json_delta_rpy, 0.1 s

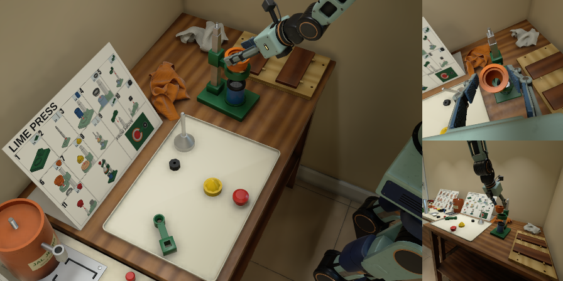R 602 15 242, 71 2 -71, 4 -100 0, 71. Base. Camera 34 836 1100, 39 -48 -78, -77 -64 1

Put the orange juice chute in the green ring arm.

{"arm": {"position": {"x": 2.8, "y": -4.9, "z": -7.7}, "rotation": {"roll": 0.1, "pitch": 0.1, "yaw": -0.7}, "grip": 0.45}}
